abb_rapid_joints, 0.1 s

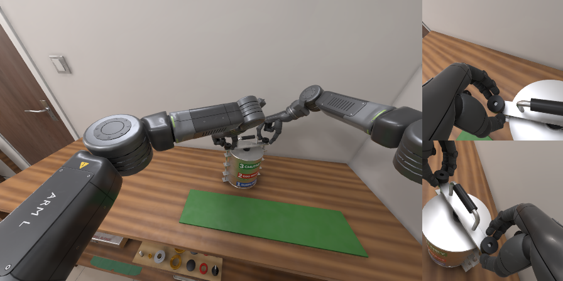R joints -66 146 60 48 148 -67 -39, 632 -246 218, -17 17 -97, 70 71 1, 31, tips 15 24 124, 23 70 125, 6 70 126, -10 40 65, -21 39 59. L joints 107 -6 -93 64 64 -96 117, 591 -75 218, 17 -17 -97, -69 -72 0, 31, tips 15 -24 124, 23 -69 125, 7 -69 125, -10 -40 65, -22 -39 59. Torso joints 261. Base. Head -1 29. Camera 119 -3 550, 84 -1 -55, -1 -100 0
T_ROB_R: MoveAbsJ [-66.1,146.1,60.4,47.7,148.3,-66.5,-39.5], vmax, fine, tool0;
T_ROB_R: g_MoveTo 30.7;
T_ROB_R: Set_thumb [14.8,24.1,124.5];
T_ROB_R: Set_index [23.3,69.7,125.0];
T_ROB_R: Set_middle [6.3,69.9,125.6];
T_ROB_R: Set_ring [-9.6,39.6,65.3];
T_ROB_R: Set_little [-21.5,39.0,59.2];
T_ROB_L: MoveAbsJ [106.8,-5.7,-93.0,63.6,64.5,-96.0,117.2], vmax, fine, tool0;
T_ROB_L: g_MoveTo 30.7;
T_ROB_L: Set_thumb [14.9,-23.7,124.0];
T_ROB_L: Set_index [23.5,-69.5,125.0];
T_ROB_L: Set_middle [6.5,-69.4,125.1];
T_ROB_L: Set_ring [-9.9,-40.0,65.3];
T_ROB_L: Set_little [-21.7,-39.4,59.0];
Set_torso [261.3];
Set_base [0.0,0.0,0.0];
Set_head [-0.5,29.4];

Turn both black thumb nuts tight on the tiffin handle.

T_ROB_R: MoveAbsJ [-66.2,146.1,60.4,47.6,148.2,-66.5,-39.4], vmax, fine, tool0;
T_ROB_R: g_MoveTo 29.3;
T_ROB_R: Set_thumb [14.8,25.6,124.5];
T_ROB_R: Set_index [23.3,69.8,125.0];
T_ROB_R: Set_middle [6.3,68.3,125.6];
T_ROB_R: Set_ring [-9.6,40.6,65.8];
T_ROB_R: Set_little [-21.4,39.0,59.5];
T_ROB_L: MoveAbsJ [106.8,-5.7,-93.0,63.5,64.5,-95.9,117.0], vmax, fine, tool0;
T_ROB_L: Set_thumb [15.2,-24.2,124.0];
T_ROB_L: Set_index [23.4,-69.1,125.0];
T_ROB_L: Set_middle [6.5,-68.5,125.1];
T_ROB_L: Set_ring [-10.0,-39.8,65.4];
T_ROB_L: Set_little [-21.5,-39.9,58.7];
